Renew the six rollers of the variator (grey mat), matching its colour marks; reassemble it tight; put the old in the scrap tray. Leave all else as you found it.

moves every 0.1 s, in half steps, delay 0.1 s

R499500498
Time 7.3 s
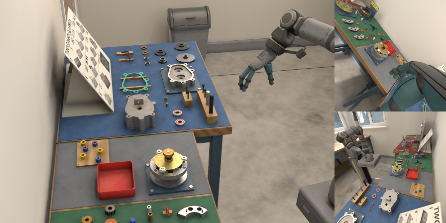C534 R570687562500600500405500468081t513490603i520589604m505590605e629641504

hold
Ri501500500
Rm501500500
Ri502500500m502500500
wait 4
R496498495500502500500i500499500
R490494470500512500500t500506501i500491501m500494500
R481490437500526500500t500511501i500486501m500488500
R470484400500542500500t500512501i500486501m500488500
R463480373500554500500t500512500i500490500m500488500
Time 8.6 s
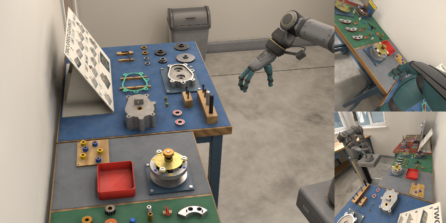C534 R568687557500600500403500475070t513497605i520578605m505581605e634641497

R461476357500560500500t500504500i500496500m500495500
R459476351500562500500t500505500i500498500m500495500
R458476349500564500500t500506500i500498500e558530394
R457476348500564500500t501523497i499490499m500490498e541536397
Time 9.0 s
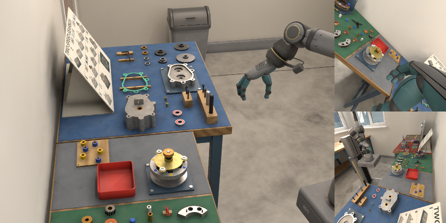C534 R563683536500600500400500506054t513505605i520571606m505573605e646643481

R457476348500564500500t500501500i500500499m500499500e523538400
R457476348500564500500t500496500i500502500m500501500e508540407
R457476348498564501500m500503501e493540410
R456478351498564501500
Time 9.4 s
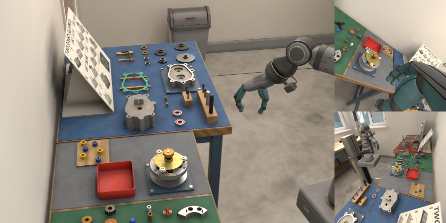C534 R557679512501600501408500539046t513511604i520569605m505570605e648649466

R459482358498560501500
R462484371498556501500
R468488394500546500500
R473490418498536501500
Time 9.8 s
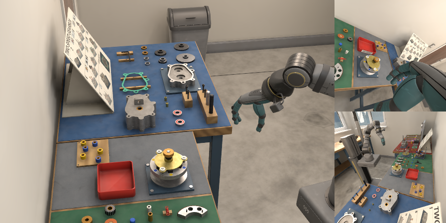C534 R551676491500600500425500566049t513509604i520570605m505571605e643654456

R483494448
R490496473498512501500
hold
hold
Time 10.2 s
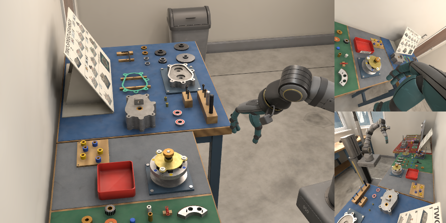C534 R549675482500600500433500575049t513509604i520570605m505571605e641656453

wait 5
R498498504
hold
hold
hold
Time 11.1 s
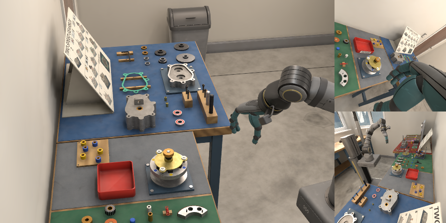C534 R548675482500600500434500575049t513509604i520570605m505571605e640656453

hold
B503498498
B511493494
B523484487
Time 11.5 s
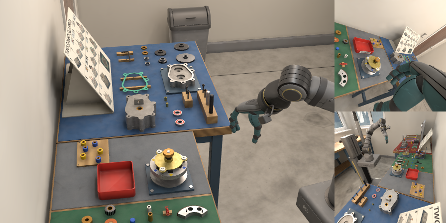C534 R547674483499600500435500576049t513509604i520570605m505571605e638656454

B534476480
B542470475
B548466472
B551464470
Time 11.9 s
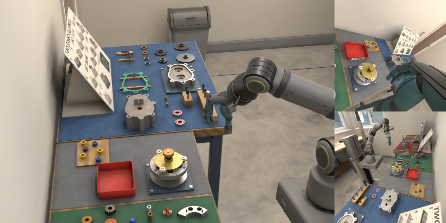C534 R529674494500600500439500579049t513509604i520570605m505571605e622656458

B550465471
B545468473
B538473477
B529479483
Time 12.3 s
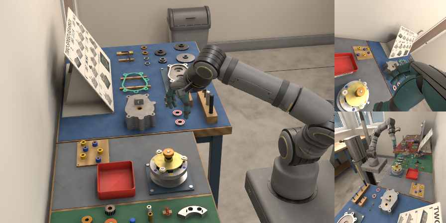C534 R503675513500600500446500584049t513509604i520570605m505571605e590656470

B517488490
hold
hold
hold
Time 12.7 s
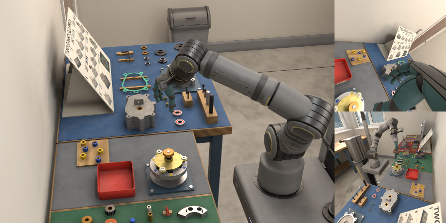C534 R499675517500600500448500585049t513509604i520570605m505571605e584656473

hold
hold
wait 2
R498508501e500508500
R498522501e500522500
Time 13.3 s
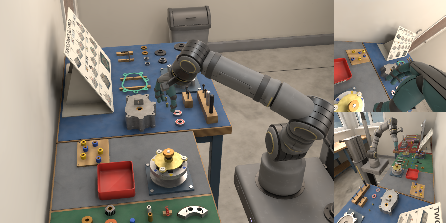C534 R499674517500600500448500585049t513509604i520570605m505571605e585656473

R498542501e502540499
R498556501e502552499
R498562501e502558499
R500558503e500558500
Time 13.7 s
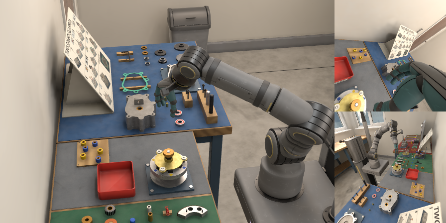C534 R499680517500600500448500585049t513509604i520570605m505571605e585660473

R500544503e498550501
hold
hold
hold
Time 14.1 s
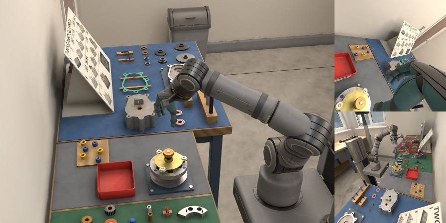C534 R499687517500600500448500585049t513509604i520570605m505571605e585669473

hold
hold
R498512501500518500500t500503500i500499500m500499500
R500524503500538500500t500510499i500496499m500496499
R500538503500558500500t500504500i500499500m500498500
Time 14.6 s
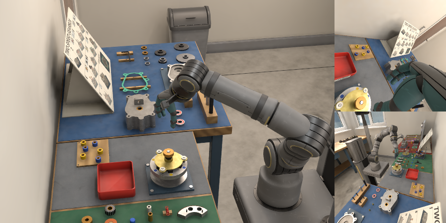C534 R499688517500600500451500587047t513510604i520570605m505570605e583670472

R501546504500574500500t500498500
R501552504500582500500
R499556506499586498500t500497500
R499556506499588498500e417550482
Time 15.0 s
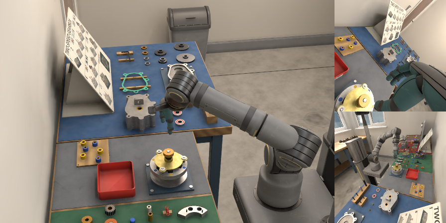C534 R500695517499600500487500599045t513511604i520569605m505568605e574676467

R500556507499588498500
R502552506500582500500
R501548504500576500500
R501540504500562500500
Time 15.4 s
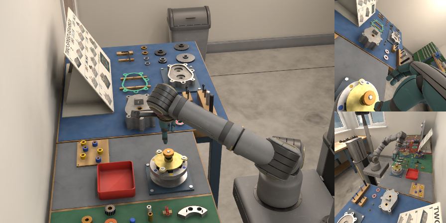C534 R500703518500600500532500595046t513510604i520569605m505568605e562683465

R501532504499550498500
hold
R500510503500516500500
hold
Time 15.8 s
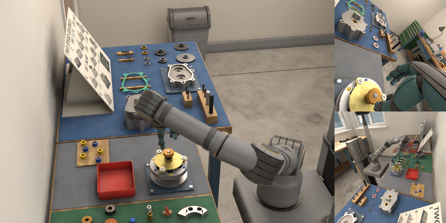C534 R500708518500600500555500583046t513510604i520569605m505568605e556686467

R500502500500502500500
hold
hold
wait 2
R500522503t500502500m500499500
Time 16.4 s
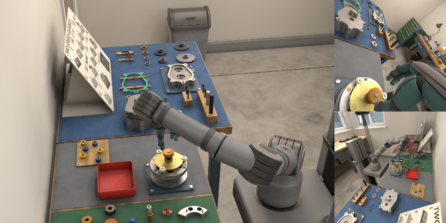C534 R500709518500600500557500582046t513510604i520569605m505568605e556686466

R501544504t501511499i500495500m500495499
R501558502t500502500i500498500m500498500
R501554502t500509499i500495499m500495499
R501538502t499496501i500499500m500501501
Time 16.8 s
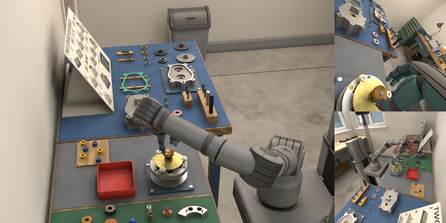C534 R500715518500600500557500582037t513516604i520566605m505565605e557688465

Rm500501500
Ri500501500
Rt500498500
R498500501
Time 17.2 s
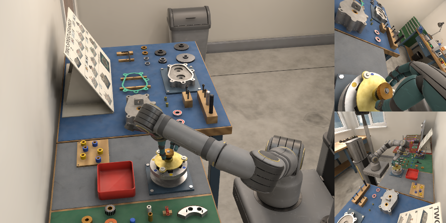C534 R500718518500600500557500582040t512513605i520565605m505566605e557689464

hold
Rt500504499i500498500m500498500
Rt500506499i500496500m500495500
Rt500505500i500495500
Rt500504500i500496500m500496500
Ri500496500m500496500
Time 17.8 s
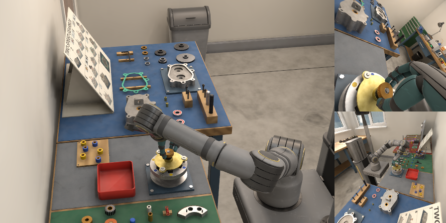C534 R500718518500600500557500582031t512518604i520561605m505561605e557689464

Rt500498500i500496500m500496500
R500500503500498500500i500496500m500496500
R500500503500494500500i500501500m500496500
R498500501500488500500t501514497i500495499m500495498
R500500500500476500500t503528492i499489497m500489496
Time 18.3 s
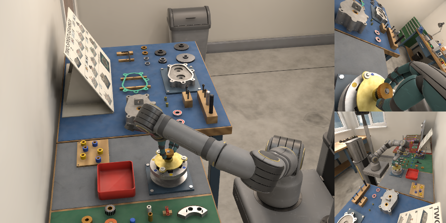C534 R500718518500600500555500583029t512516604i520558605m505557605e558689464

R498500501500458500500t504536485i498483494m499484492
R500498503500420500500t503531488i498485495m499485493e574480479
R500498503500384500500t502524492i498487496m500487495
R500498503500356500500
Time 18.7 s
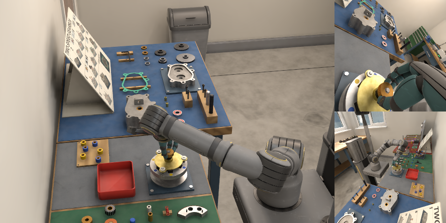C534 R500718518500600500531500595024t513521604i520557605m504556604e567686461

R501498502500344500500
R498498501502338499500t501527490i498486496e646406566
R500498500503336500500t502530488i498485495m499485493
R500498500501336502500t502533486i498482494m499483492
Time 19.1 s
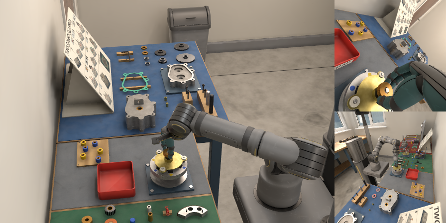C534 R500718518501600499452501588024t514520604i520557605m505557605e590673469

R500498500501336502500t502534485m499482492e583396672
R498500501500336500500i498481493
R500500503500338500500
R500502503500338500500
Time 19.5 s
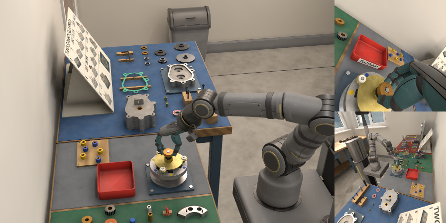C534 R500718518501600499404501530023t513522604i520558605m504557605e599661488

R500500503501336502500
R500500503500334503500
R500500503498334501500
R500500503496334501500
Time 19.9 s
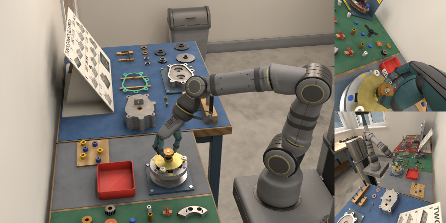C534 R500718518501600501422502438023t513522604i521557605m504557605e588653513

R500500503497334500500
R500500503497334500500
R500498503497334500500e377536549
R501498502498336497500
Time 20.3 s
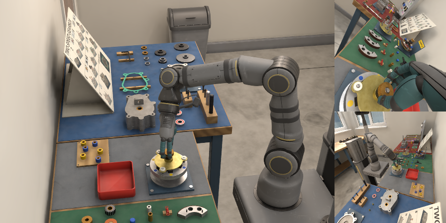C534 R500718518500600501498501400023t513521604i521557605m504557605e568656521

R500498503498344497500
R500498503498384497500
hold
R500498503499470498500
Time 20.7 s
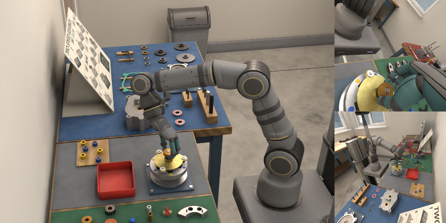C534 R500718518500600500564501423023t513521604i521557605m504556605e557661524

hold
hold
hold
R500500500500500500500
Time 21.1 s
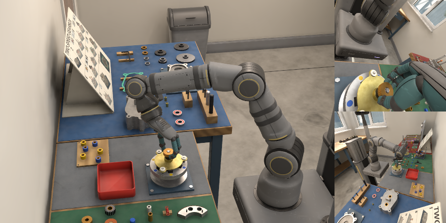C534 R500718518500600500574500432023t513521604i521557605m504556605e555662524

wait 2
Rt502534485
Rt501529488i497485495m501485493
Rt500513497i499493499m501494498
R500498503t500499500i501500500m499500500
R500498503502506499500i500501500m499501500
R501498504502512499500t500499500i500502500m499502500
R501498504502548499500t500499500i500502500m500502500
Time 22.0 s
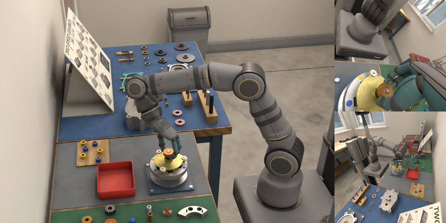C534 R500718518500600500573500432027t513518604i521558605m503558605e555662524

R500498503500590500500t500496500i500504500m500504500
R501498502500626500500t500494500i500507500m501507500
R500496500500644500500t500496500i499505500
R501498502498652501500i499502500m502503500
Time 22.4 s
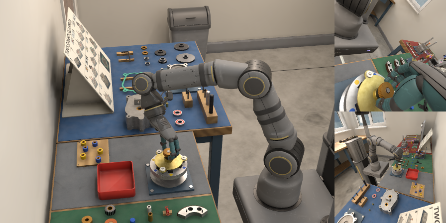C534 R500718518500600501536501407037t513514604i521564605m504563605e564658523

R498498501498654501500t500501500
R500498503498656501500t500501500
R498498501498656501500
R500498503498656501500
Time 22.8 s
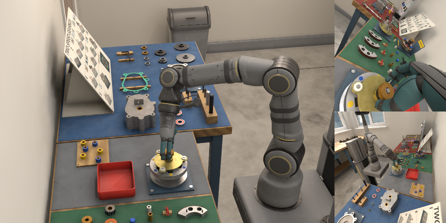C534 R500718518500600501456501410038t513514604i520564605m505565605e583654515

R498498501498654501500
R500498503498654501500e592522412
R498498501500654503500
R497498502501656502500
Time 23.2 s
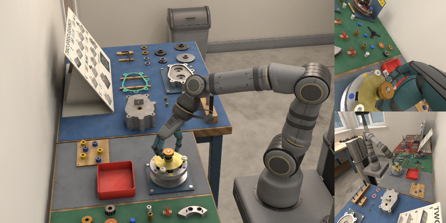C534 R501718518502600500404502471038t513514604i520564605m506565605e598656503

R496498501502656503500e503556346
R496500501501656502500
R496504501501656502500e433588336
R497508502501656502500
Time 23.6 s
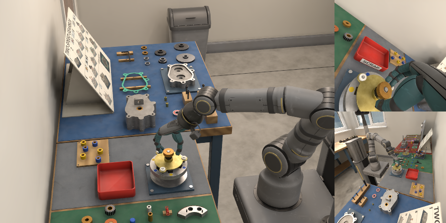C534 R501717518501600500414501550038t513514604i520564605m506565605e597665480

R497508502501658502500
R497508502500658500500e361592414
R497506502500658500500
R498506504500656500500
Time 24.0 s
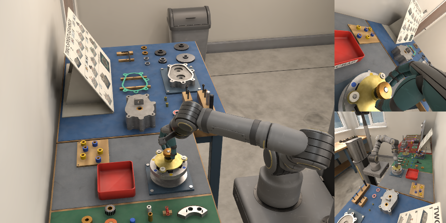C534 R500717518500600500479500598038t513514604i520564605m506565605e578680463

R498504504502654499500
R500502503502618499500
R500500503500574497500
hold
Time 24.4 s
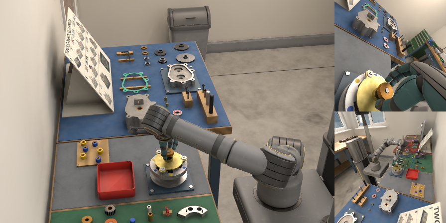C534 R500718518500600500551500586038t513514604i520564605m506565605e559687464

hold
hold
hold
Rt500502500i500499500m500499500
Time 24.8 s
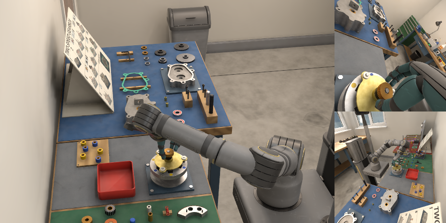C534 R500718518501600500559499581038t513514604i520564605m506565605e557687465

Rt500505500i500496500m500495500
R500500503500496500500i500496500
R500500503500484500500t500505500i500496500m500495500
R498500501500446500500t500499500i500496500m500495500
R500500500498404501500t500505499i500499500m500498500
